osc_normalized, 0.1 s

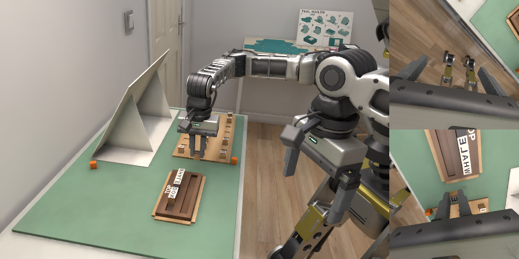R 449 -236 87, -1 0 -100, 87 -50 0, 17. L 381 135 237, 0 0 -100, 0 -100 0, 110. Base. Camera 703 431 570, -30 -82 -49, -95 32 3

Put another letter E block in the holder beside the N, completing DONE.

[0.103, 0.111, 0.002, 0.000, 0.000, 0.000, 1.00, 0.000, 0.000, 0.000, 0.000, 0.000, 0.000, -1.00, 0.000, 0.000, 0.000]
